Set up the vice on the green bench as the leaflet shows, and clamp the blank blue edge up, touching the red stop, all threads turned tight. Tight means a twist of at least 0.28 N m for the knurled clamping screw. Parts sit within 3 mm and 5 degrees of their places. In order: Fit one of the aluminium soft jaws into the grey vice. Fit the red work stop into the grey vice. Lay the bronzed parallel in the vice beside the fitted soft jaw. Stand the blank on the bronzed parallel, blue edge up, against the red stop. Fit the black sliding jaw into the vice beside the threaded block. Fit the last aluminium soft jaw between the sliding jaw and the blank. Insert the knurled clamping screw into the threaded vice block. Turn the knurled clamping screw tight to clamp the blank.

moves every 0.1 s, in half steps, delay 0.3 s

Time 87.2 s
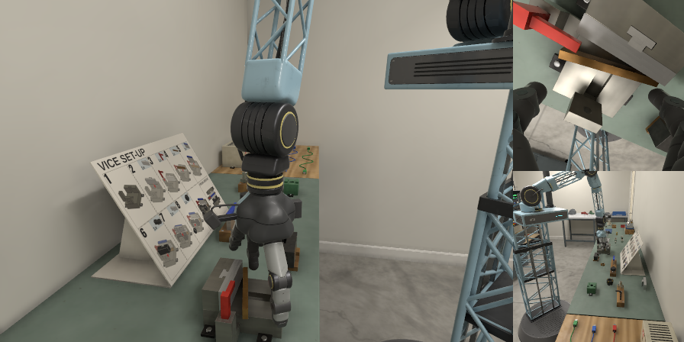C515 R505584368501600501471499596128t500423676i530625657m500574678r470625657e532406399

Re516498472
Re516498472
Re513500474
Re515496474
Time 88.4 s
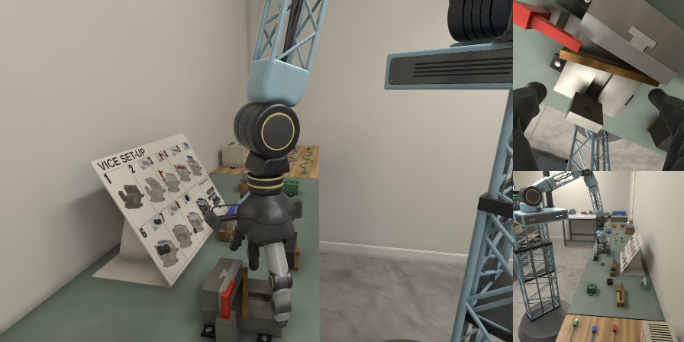C515 R505584368501600501471499596128t500423676i530625657m500574678r470625657e540405383

Re518504473
Re520502471
Re520506469
R500500500500500502500t500503500m500497500e517504475
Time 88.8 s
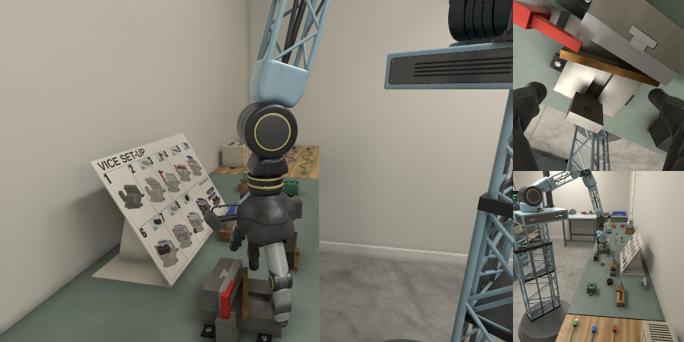C515 R505584368501600501471499596128t500423676i530625657m500574678r470625657e544406378

R498502500499506506500t500506500m500494500e508500489
R498502502498510510500t500509500m500490500
R498502502498510512500t500510500m500489500
R498502500497510514500t500508500m500488500
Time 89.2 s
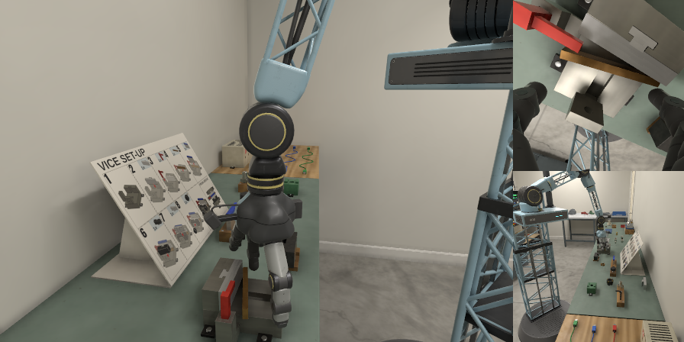C515 R505584368500600501472499596126t500424676i530625657m500573678r470625657e547406373

R500504500497510514500t500506500m500495500
R498504502497510514500t500506500m500495500
R498502502496512511500t500507500m500496500
R498502502496510511500t500497500
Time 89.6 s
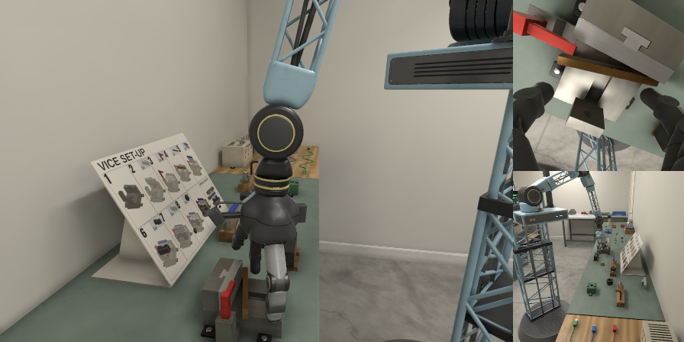C515 R505585367491600499480499598103t500434676i530625657m500560678r470625657e546405375

R498502502498508512500t500501500i500497502m500490500r500497503
R497502504500506512500t500499500i500499500m500499500r500500501
R498500500500506512500t500505500i500501499
R500500502500506512500t500506500r500501499
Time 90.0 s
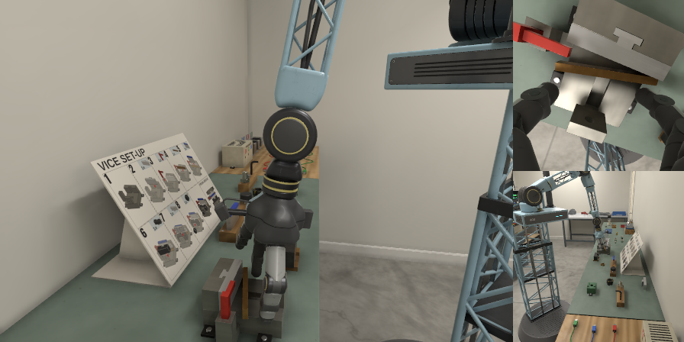C515 R503585368481598498488500599095t500436676i530624657m500555678r470624657e543405379

R500502502500506512500t500505500
R498502502498506512500e484504519
R498500502498506512500r500503497
R498500502500506510500
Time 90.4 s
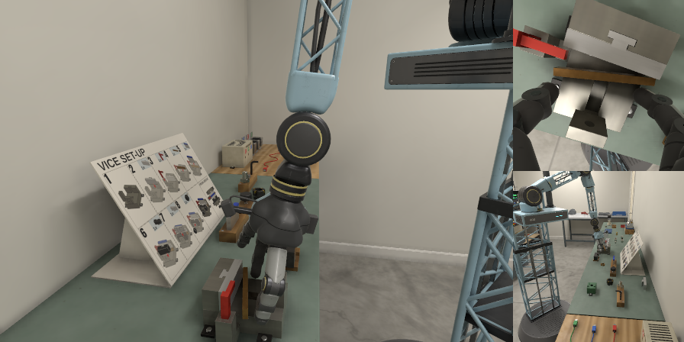C515 R503586368474596499492499600091t500440676i530625656m500555678r470623658e542405380

R498500500499510506500
R496498499500514502500
R496500501500516500500
R496500499500516500500
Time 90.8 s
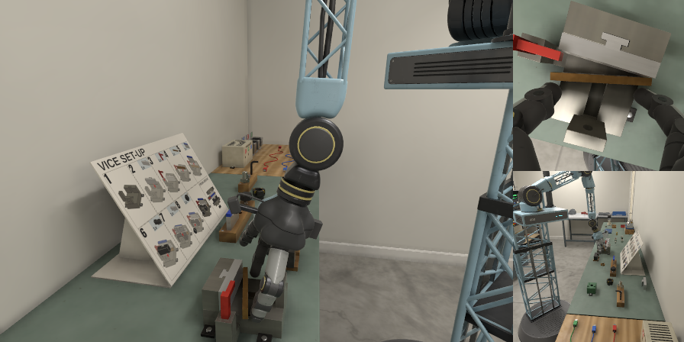C515 R502586368466594499498500600090t500442676i530625656m500555678r470622659e541406381

R496500501500516500500
R494498501500516500500
R496500499500516500500
R496500499500512500500
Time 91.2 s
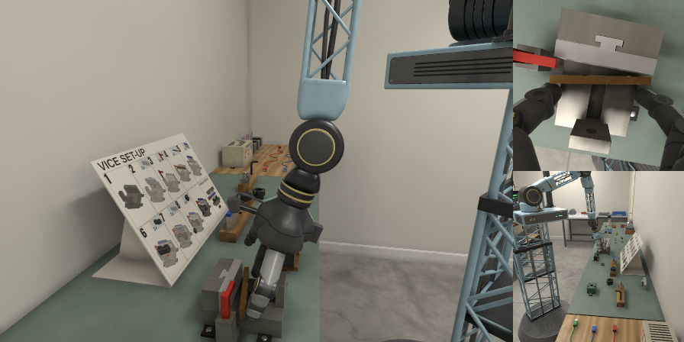C515 R501586368466594503508500600090t500442676i530625656m500555678r470622659e544407377

R500500500500506500500
hold
hold
hold
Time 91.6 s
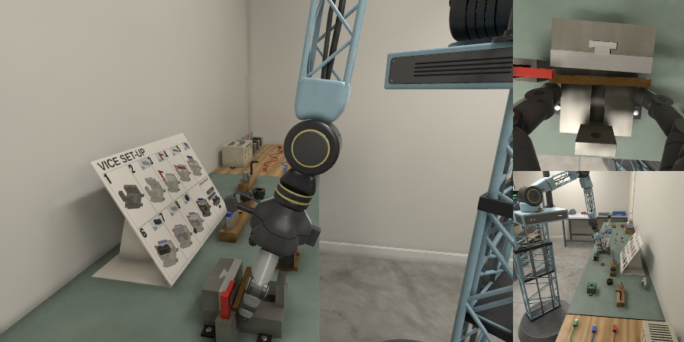C515 R500586368467594506518500598090t500442676i530625656m500555678r470622659e547407372

hold
R496500501
R494498501
R492498500
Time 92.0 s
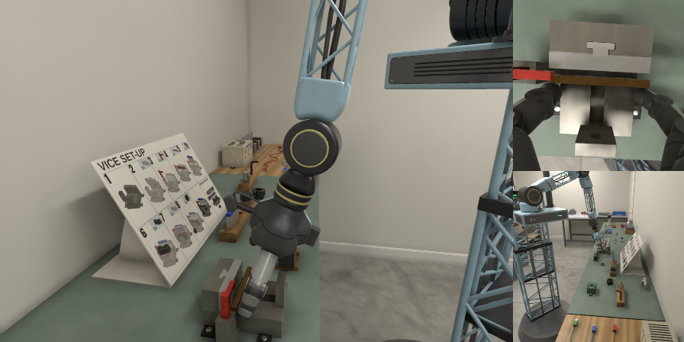C515 R500586368467594506518500598090t500442676i530625656m500555678r470622659e547407372

R494500501
R496500501
hold
hold
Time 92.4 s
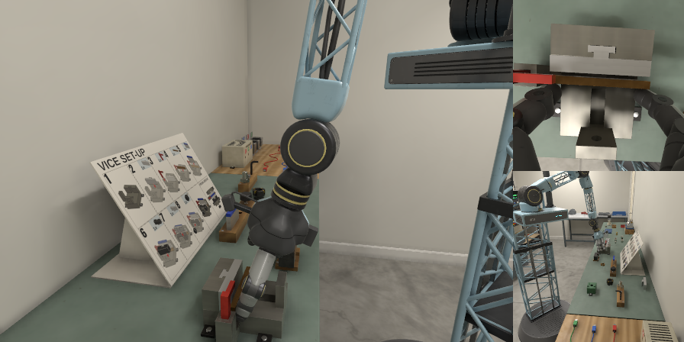C515 R499586368467594506518500598090t500442676i530625656m500555678r470622659e547407372

hold
R506486499t500496500m500504500
R511472498t500493500m500507500
R515458499
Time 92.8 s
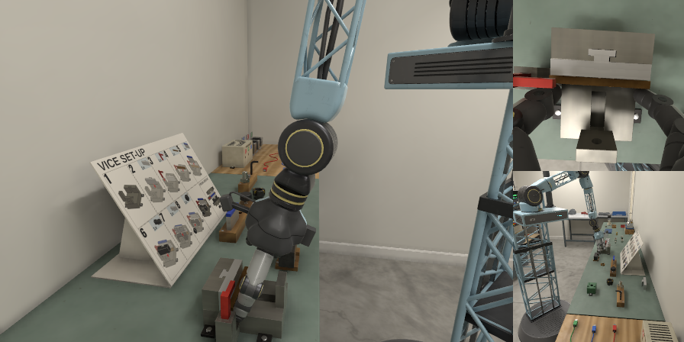C515 R498586368467594506518500598090t500442676i530625656m500555678r470622659e547407372

R518452502
R523448519500500498500
R529452540501500496500
R538466567502500492500
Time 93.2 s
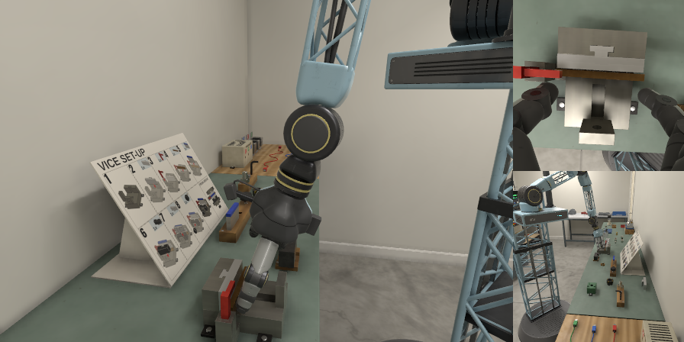C515 R501578368467594506518500598102t500436676i530625656m500561678r470622659e551400372

R544482588500502490500
R542492598500500488500
R531498604500500488500
R516500605499500485500
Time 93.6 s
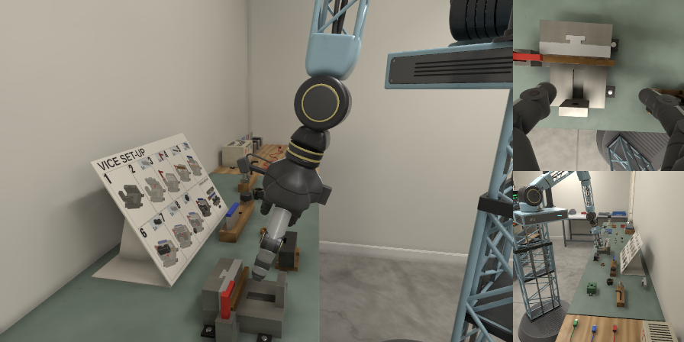C515 R509570381471595507519499598103t500435676i530625656m500562678r470622659e549390384

R498500606497500485500
R479500606497500485500
R463500603497502485500
R450498596497502485500
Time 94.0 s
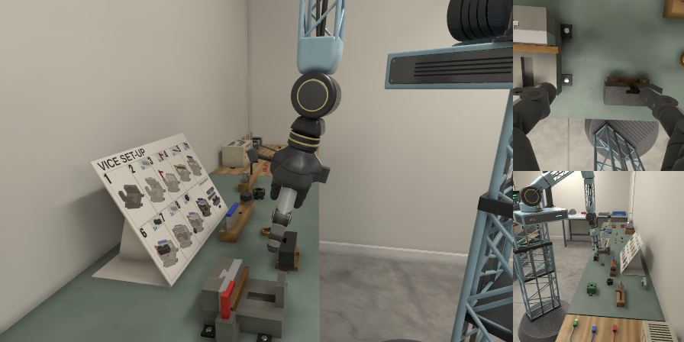C515 R513570403480598506518498598103t500435676i530625656m500562678r470622659e539387406

R441498592496500487500
R438500590496500487500
R434502589496500489500
R432504585498500491500
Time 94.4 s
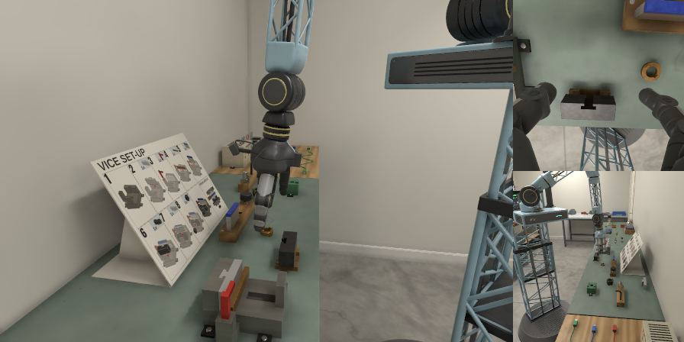C515 R503570423490599503518499598103t500435676i530625656m500562678r470622659e534387419

R433508581498500491500
R444514566497500493500
R458518549499500496500
R479512524
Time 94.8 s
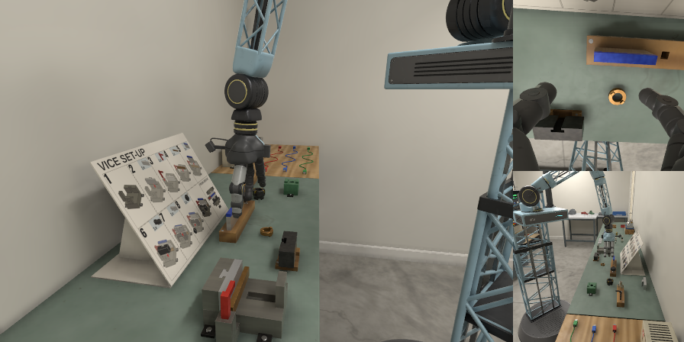C515 R488571444499600500519500598103t500435676i530625656m500562678r470622659e529393427

R495504507
hold
hold
R504512499
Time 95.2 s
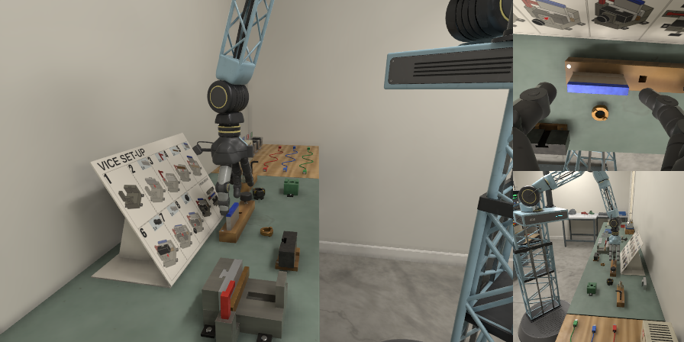C515 R483574448501600500518500598103t500435676i530625656m500562678r470622659e526398430

R509524498
R507530497500502500500
R502528498
R502518498
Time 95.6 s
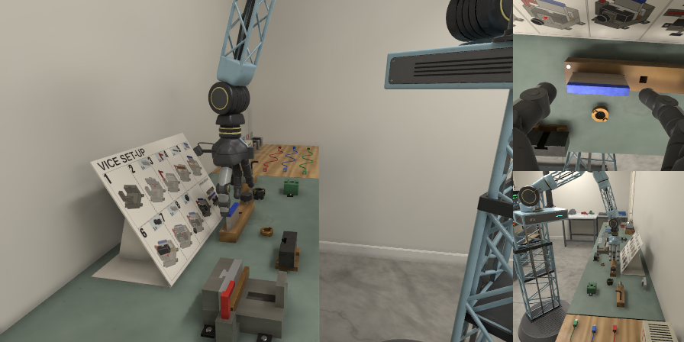C515 R485577448500600500519500598103t500435676i530625656m500562678r470622659e526400430

R502506500
hold
hold
R500500500t500505500m500498500r500502498
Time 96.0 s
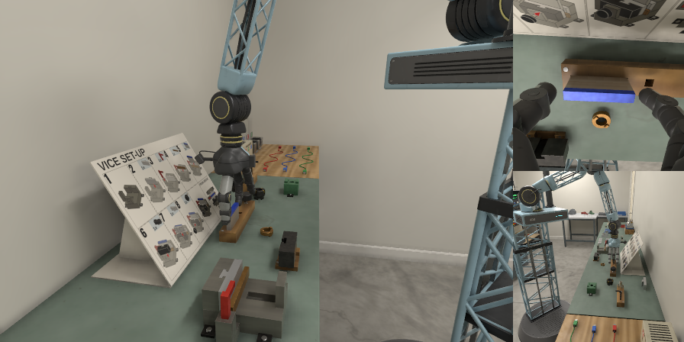C515 R485580448500600500519500598103t500435676i530625656m500562678r470622659e524403431

R500502500t500508500m500495500
Rt500507500
Rt500503500m500495500
Rm500495500
Rm500495500
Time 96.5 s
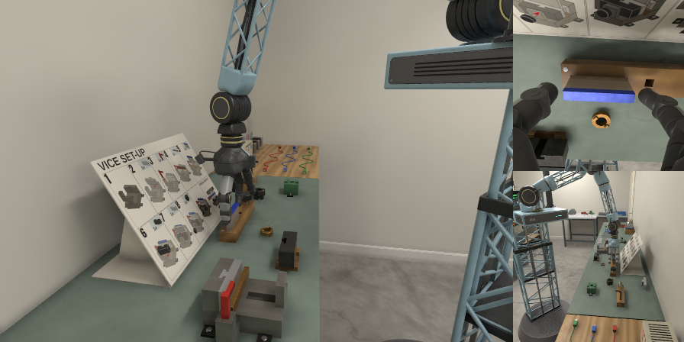C515 R485581448500600500519500598094t500441676i530625656m500558678r470622660e524403431

Rt500502500m500495500
Rt500503500m500495500
Rt500504500m500495500
Rm500500501
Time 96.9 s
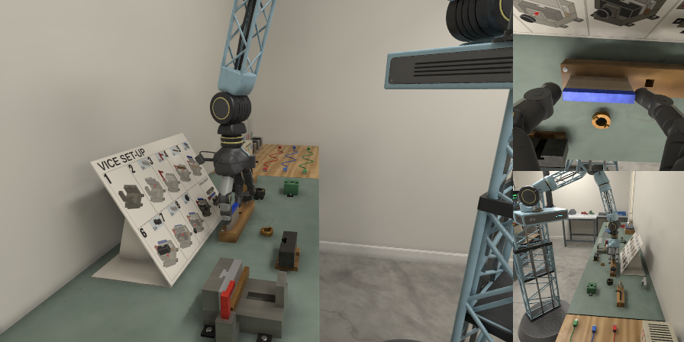C515 R485581448500600500519500598089t500441676i530625656m500553678r470621660e524403431

Rt500504500m500501500
Rt500500499m500499500
Rt500509499i500496503m500484498r500501499
Rt500518498i500493506m500469495r500498502
R500494500t500526497i500493506m500460491r500494505
R500468500i500492506m500462491r500492506
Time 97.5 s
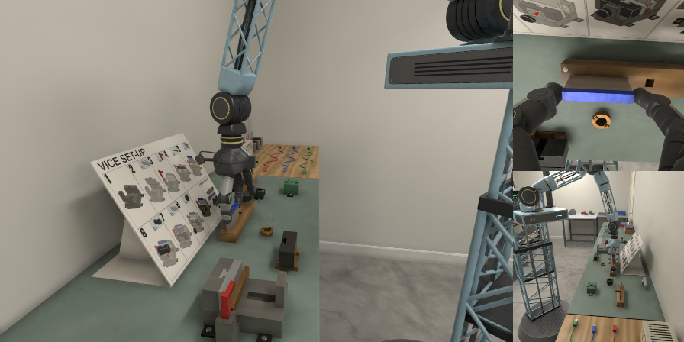C515 R485581448500600500519500598083t500445676i530624657m500551678r470621660e524403431

R501440496t500528496i500492506m500460490r500491506
R504430478i500492506r500493505
R509436455i500492505r500492505
R512454429t500527496i500492505r500492505
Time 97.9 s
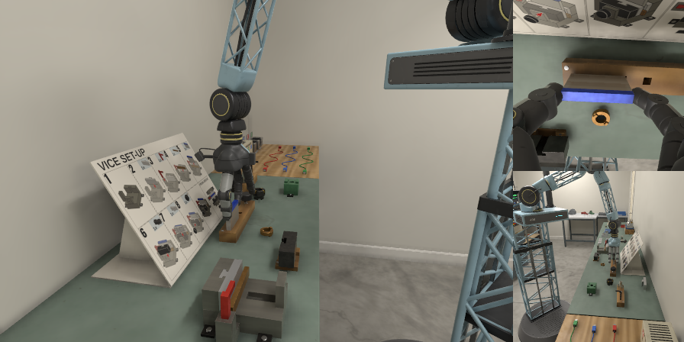C515 R485572447500600500519500598079t500447676i530614665m500549678r470611668e526398430

R512470409i500492505
R514482399i500492505r500495503
R514486399i500492505r500496502
R516488399
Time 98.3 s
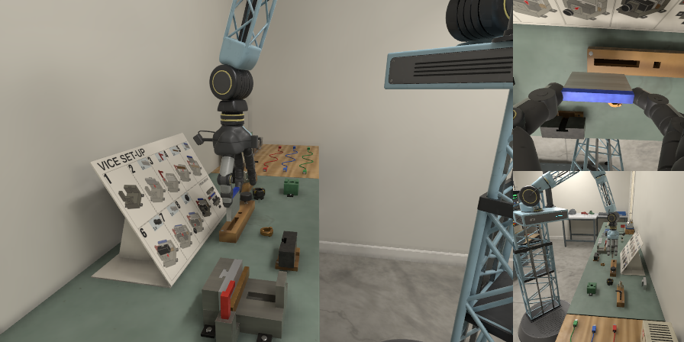C515 R487564434500600500519500598079t500447676i530606671m500549678r470604672e533390418

R516488397
R514488397r500497501
R514488399
R514488399r500497501
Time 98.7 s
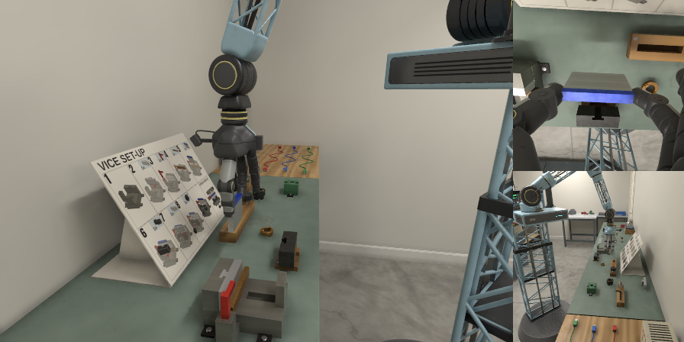C515 R490561409500600500519500598079t500447676i530598675m500549678r470600674e540388402

R516490399r500496501
R516490399500498500500
R515488403
R512490419
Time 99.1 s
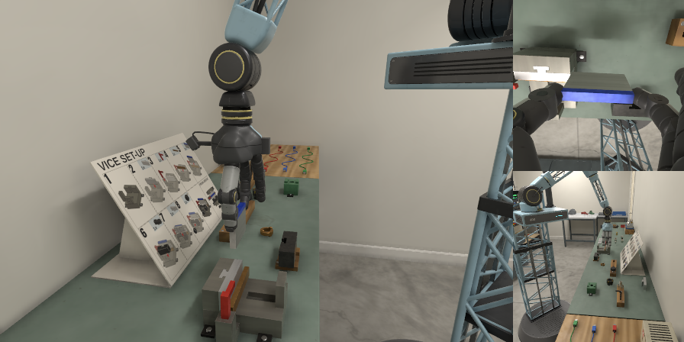C515 R493560390500600500519500598079t500447676i530598676m500549678r470596676e548388386

R508496438
R504518468
R502534492
R500528502498500500500
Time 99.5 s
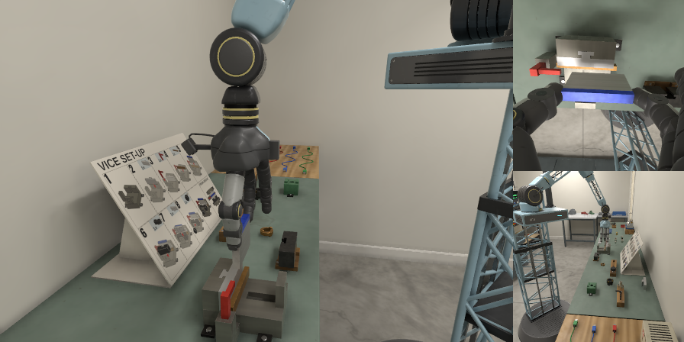C515 R495558371500600501519499598079t500447676i530598676m500549678r470594676e556390375

hold
hold
hold
hold
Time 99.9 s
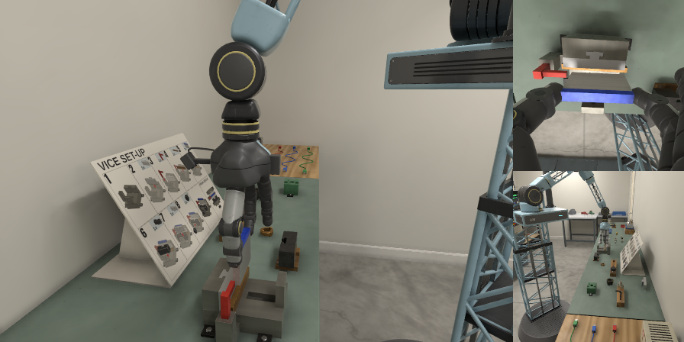C515 R495563371501600500519500598079t500447676i530598676m500549678r470594676e553394374

hold
R498512498
R495526495502502502500
R495528495
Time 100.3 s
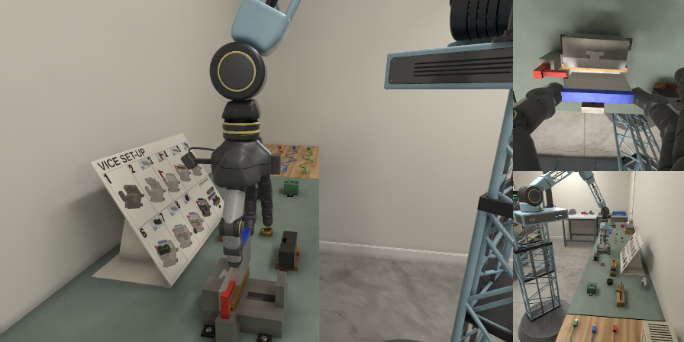C515 R495563371500600500519500598079t500447676i530598676m500549678r470594676e553394374

R495520493
R497510495
R498506498
hold
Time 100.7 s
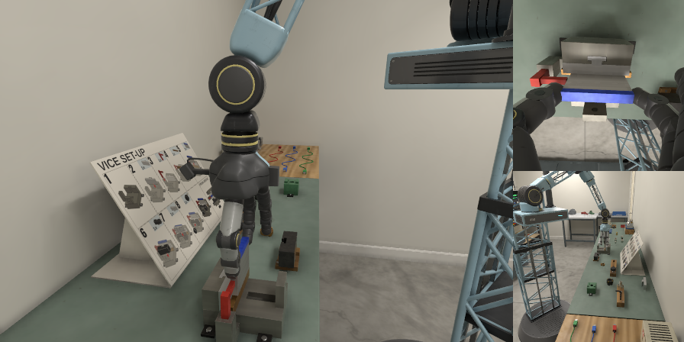C515 R494569370500600501520499598079t500447676i530598676m500549678r470594676e552398372

hold
hold
hold
hold
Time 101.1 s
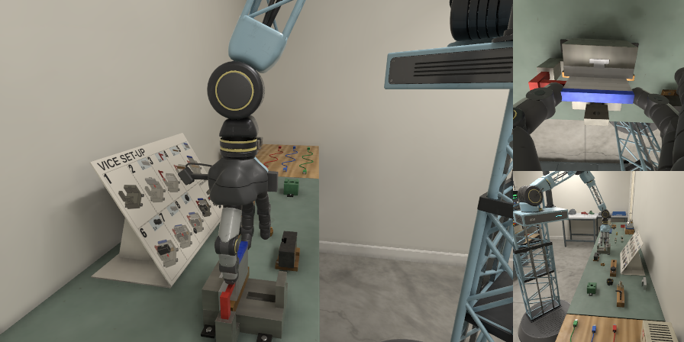C515 R494570370500600501520499598079t500447676i530598676m500549678r470594676e551399372

Rt500523497m500465493
R500502500t500510499m500485498
Rt500499500m500500501
Rm500501500
Rt500499500
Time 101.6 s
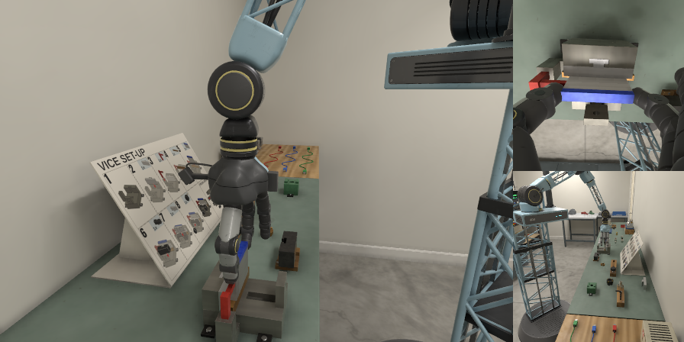C515 R494570370500600501520499598080t500447676i530598676m500549678r470594676e551399372

Rm500500499
Rt500497501i500502499m500501500r500502499
Rt500497501m500502500
hold
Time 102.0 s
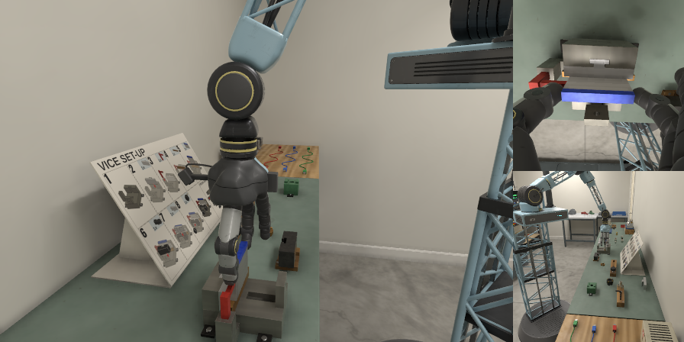C515 R494570370500600501520499598084t500445676i530598676m500552678r470594676e551400372

Rt500499500m500501500
R502494500t500492500i500512492m500506500r500515493
R502476500t500486500i500515491m500513500r500520489
R504456503t500481500i500516490m500516500
R514454521501500504500t500486499i500514489r500515489
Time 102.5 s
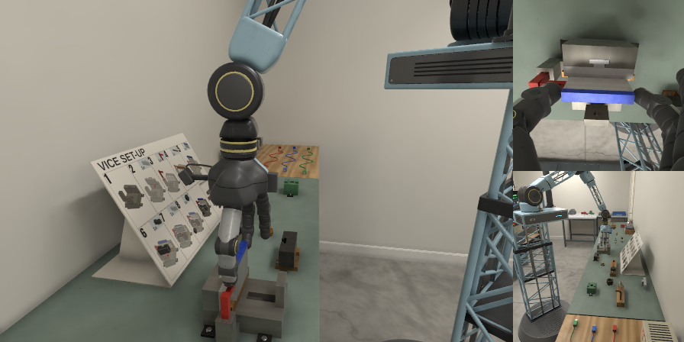C515 R494570370500600501520499598090t500441677i530601674m500554678r470598674e551399372

R528464542502500509500i500508493r500511491
R546480568506500513500t500498499r500509493
R557492585507500518500t500501499i500507494
R561502592506500522500m500501500
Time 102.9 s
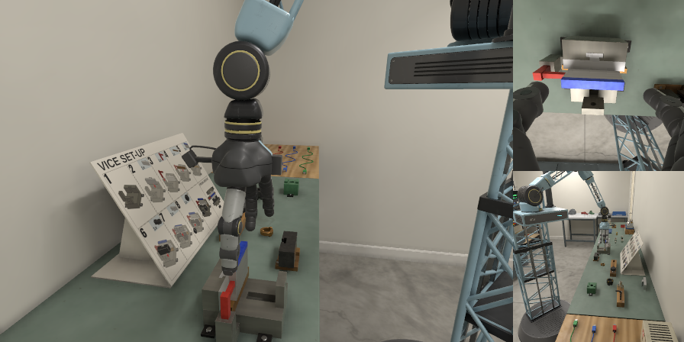C515 R497561374496600502520499598123t500423676i530617663m500569678r470620661e555390375

R561508594508502524500t500502500
R561520594509502524500t500502500i500505496e459492575
R560532587509500524500t500502500e446518569
R552552578508500524500t500502500e433552552
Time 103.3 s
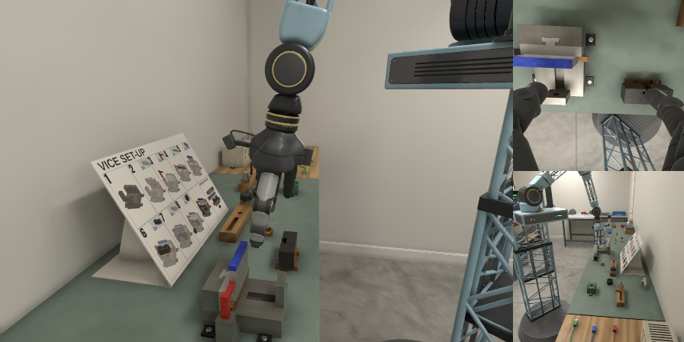C515 R510562395479597507520498598122t500425676i530622659m500570678r470625657e553381388

R543568563506500522500e429582529
R528576542505500517500e438596506
R516570522504500513500e453590493
R507542507e475556491
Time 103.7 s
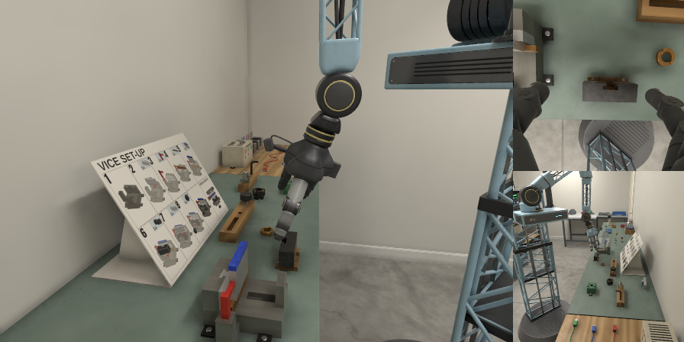C515 R520571409465593511520496598120t500427676i530625657m500570678r470624657e539391400

R502514502
hold
hold
R500516498
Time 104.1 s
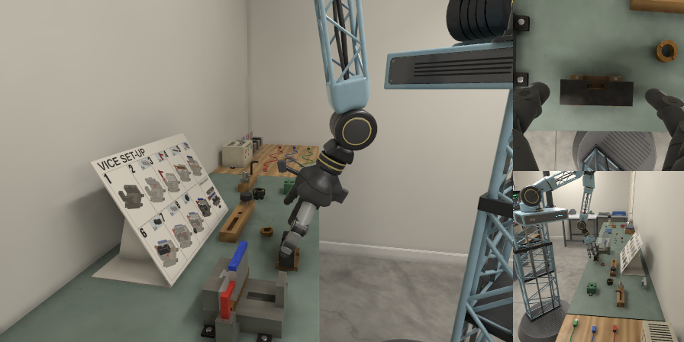C515 R522581412459591512520496598120t500427676i530625657m500570678r470624657e533403399

R502530498
R502538500
R500534500
R502522500
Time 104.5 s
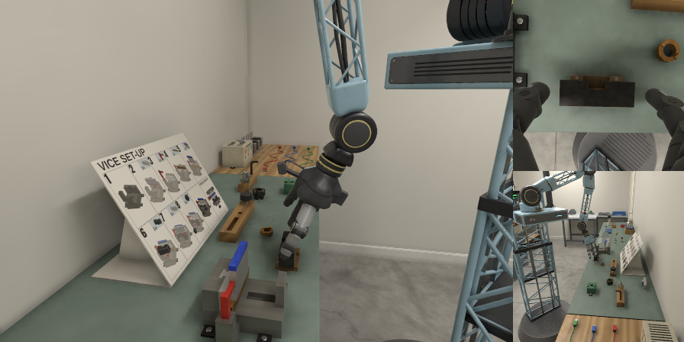C515 R522584412459591512520496598120t500427676i530625657m500570678r470624657e531407398

hold
hold
hold
hold
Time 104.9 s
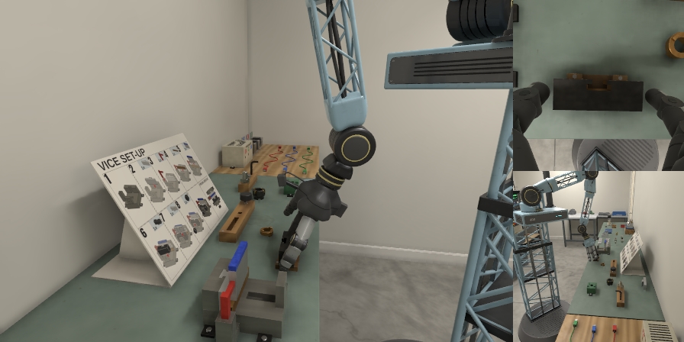C515 R522589412459591512520496598120t500427676i530625657m500570678r470624657e529412398

R500500500t500501500m500498500
Rt500505500m500495500
hold
Rm500495500
Rt500503500m500495500
Rm500495500
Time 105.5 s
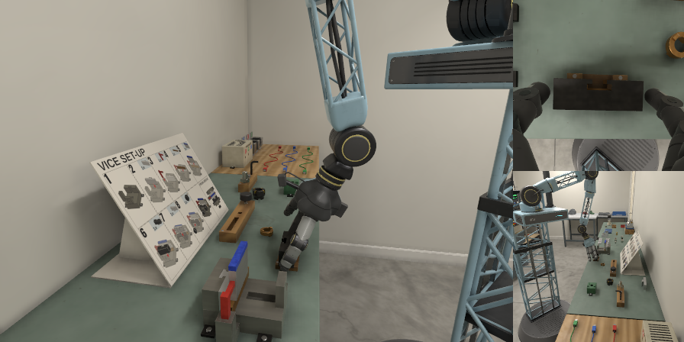C515 R522589412459591512520496598115t500429676i530625657m500568678r470624657e529412398

Rt500503500m500495500
Rt500504500m500495500
Rt500504500m500495500
Rt500504500m500499500
